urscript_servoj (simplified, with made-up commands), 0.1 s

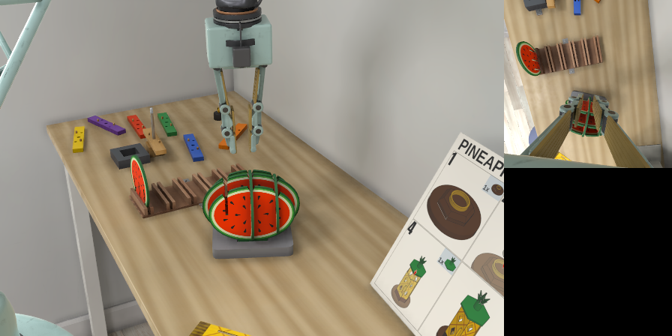R joints 45 48 96 -1 36 -25, 617 -585 187, 0 -1 -100, -33 -94 1, 26. Torso joints 244. Base. Camera -503 -75 737, 81 -38 -45, -44 -90 -2
servoj([0.7809, 0.8319, 1.6699, -0.0107, 0.6364, -0.4385])
rq_move(217)
set_torso([0.244])
set_base([0.000, 0.000, 0.0000])

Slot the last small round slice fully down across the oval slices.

servoj([0.7161, 0.8336, 1.6534, -0.0079, 0.6598, -0.4458])
set_base([0.000, 0.000, -0.0004])
